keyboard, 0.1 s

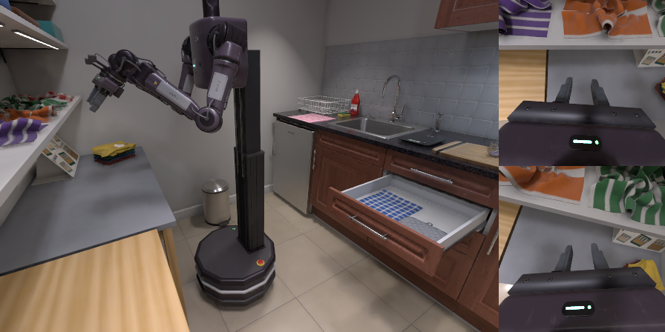R -704 137 1093, -55 77 -32, -68 -19 71, 35. L -570 133 895, -63 74 -23, -37 -2 93, 36. Base. Camera 1356, -1 39 92, 100 2 0

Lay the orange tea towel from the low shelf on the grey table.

R> a2 r9 s11 k3 e3 L> a6 r7 s8 q1
